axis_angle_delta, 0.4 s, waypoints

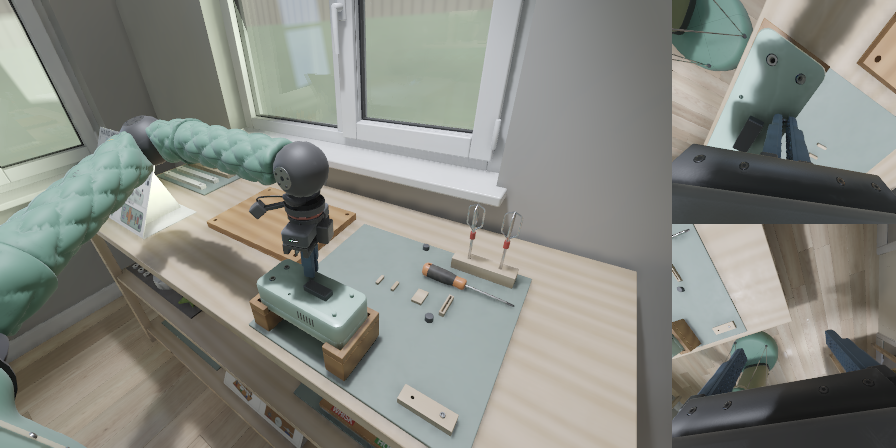R 564 -478 317, 0 0 -100, 0 -100 0, 110. L 572 50 140, -1 4 -100, 91 41 0, 8. Base. Camera 263 -336 553, 60 59 -54, 67 -74 -7

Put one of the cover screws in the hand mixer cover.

right position: 0.0 0.0 0.0
left position: 0.0 0.0 0.0; rotation: -0.01 0.01 1.00 13.4; gripper: 2.3
base: 0.0 0.0 0.0
